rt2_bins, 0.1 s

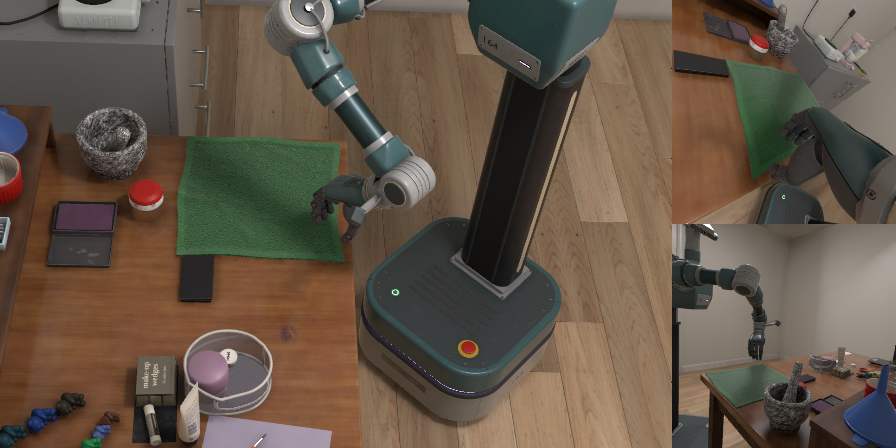R 451 -57 59, 9 -7 -99, 2 -100 7, 46, tips 15 17 124, 21 78 125, 4 77 125, -12 78 122, -28 80 109. Camera 1429 729 1547, -51 -40 -76, -68 73 7

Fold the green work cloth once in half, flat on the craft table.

0 129 128 125 128 128 128 134 128 128 128 128 128 128 128 128 128 128 128 128 128 128 128
